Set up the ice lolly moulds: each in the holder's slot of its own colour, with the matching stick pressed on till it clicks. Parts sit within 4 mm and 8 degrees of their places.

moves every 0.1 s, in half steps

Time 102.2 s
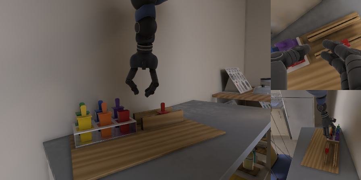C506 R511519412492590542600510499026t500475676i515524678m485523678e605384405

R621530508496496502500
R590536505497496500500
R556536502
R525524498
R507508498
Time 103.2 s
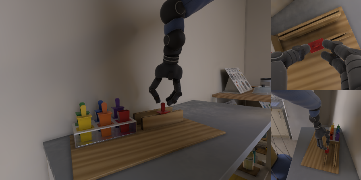C506 R532532415489591540599511501025t500475676i515524678m485523678e624391411

R496536502e499532504
R498520499500500500500
hold
hold
hold
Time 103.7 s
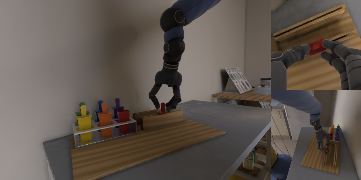C506 R531537416489591540599511501025t500475676i515524678m485523678e624395411

hold
R498498496t500505500i500495500m500495500
R497498495
Ri500495500m500495500
R497496497t500505500i500494500m500495500
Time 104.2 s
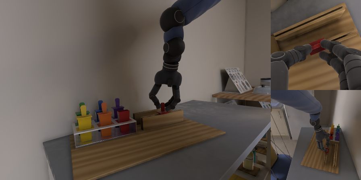C506 R531537415489591540599511501016t500480676i515519678m485518678e623395411

R497496497i500495500m500495500
R497496495t500499500i500499500m500495500
Rt500499500m500495500
R498496496m500495500
R498494499m500495500
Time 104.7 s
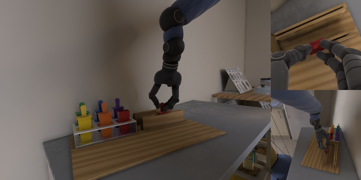C506 R530537415489591540599511501012t500480677i515518679m485511678e623395411

R498488499m500495500
R500468497t500508497i500493498m500496498
R498444496t500516494i500487495m500491495
R494420495t500521491i500482493m500487493
R481410489e496446489
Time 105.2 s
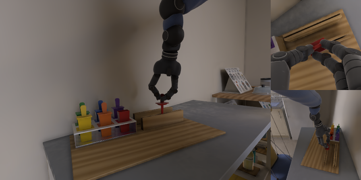C506 R530524415489591540599512502001t500485675i515519679m485500673e625388411

R441414477501502498500i500479491e448448478
R403430463501504496500i500477491e398464467
R376450452502506494500e368480458
R370464449504506495500e364492451
R373478449504506495500
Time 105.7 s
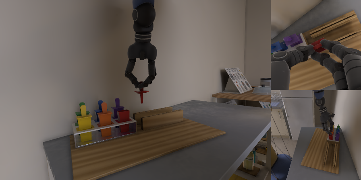C506 R503510405493591542600509498000t500486675i515519679m485498673e601378402

R379490451504504495500
R404508462504502498500
R438520474503502500500
R472516487
R492506494
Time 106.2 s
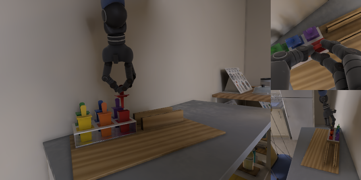C506 R485513398496590543600506495000t500486675i515519679m485498673e578383392

hold
hold
R500516497
R500536497503500500500
R500550497
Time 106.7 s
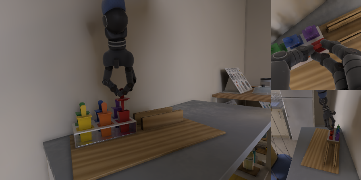C506 R485518398496590544600507496000t500486675i515519679m485498673e577386392

R500554497
R500546497e490532499
R500536497
R500532497t500515494i500476490
R500530497
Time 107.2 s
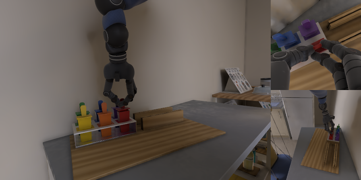C506 R485528398496590544600507496000t500486675i515518679m485498673e574393391

R500520497
hold
hold
R501502498t500508497i500488496m500498499
R504500498t500501500i500499500m500499500
R506498499t500499500i500501500m500502500
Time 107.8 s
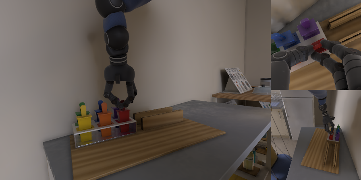C506 R485529398496589544600507496001t500485675i515519679m485498673e574394392

R506494499t500497500i500502500m500503500
R505480494t500496500i500503500m500505500
R507460488t500492500i500507499m500514502
R509442476t500491501m500518504
R514432465t500495500i500502499m500517504
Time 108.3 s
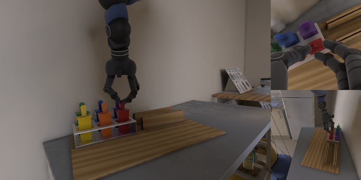C506 R487522396495590544600507496018t500477676i515525678m485510675e577389392

R520422449t500499501i500499500m500512503
R523420435m500507502e505440488
R522448440i500498500e494440479
R516484456m500502501e482456475
R506504477t500499500e486476483
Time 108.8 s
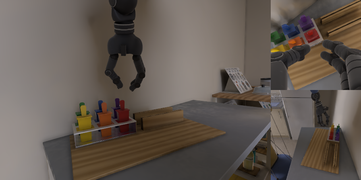C506 R492508383495589544600508496025t500476677i515524678m485522678e577374388

R501502493m500501500
R500500497
hold
hold
hold
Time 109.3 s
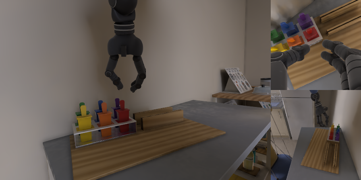C506 R493509383496590544600507496026t500475677i515524678m485523678e576373387

R499496494
hold
hold
hold
hold
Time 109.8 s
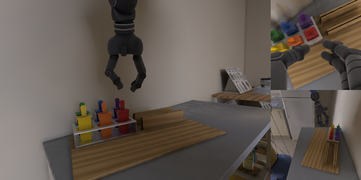C506 R493509382496590544600507496026t500475677i515524678m485523678e576373387

hold
hold
hold
hold
hold
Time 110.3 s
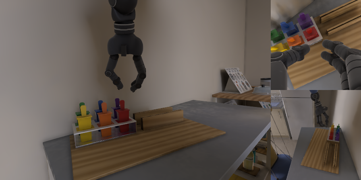C506 R493509382496590544600507496026t500475677i515524678m485523678e576373387

done
